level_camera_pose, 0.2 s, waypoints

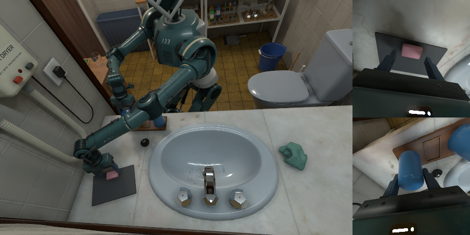R -365 685 523, -5 96 -26, 98 1 -19, 59. L -428 733 231, 3 99 -14, 97 0 23, 74. Base. Camera 787, -12 81 57, 99 15 0
R409671381495596474598501481059 L393683308503599486597500523074 B500500500

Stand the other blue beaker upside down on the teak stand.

R408678380495596473598500481056 L393690308503599486597501523074
